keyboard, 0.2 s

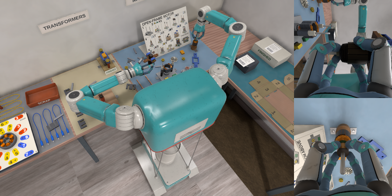R 391 1017 1203, -1 100 0, -24 0 -97, 20, tips 0 -15 124, 15 0 124, 0 18 124, -18 0 124. L 34 940 857, 85 1 52, -36 -71 60, 35, tips 0 34 122, 14 0 122, 0 -14 122, -33 0 121. Base. Camera 1128, 1 84 54, 100 -1 0

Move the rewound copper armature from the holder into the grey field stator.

R> x16 thumb 0 5 -4 index -10 0 -7 middle 0 -10 -6 ring 10 0 -6 L> x15
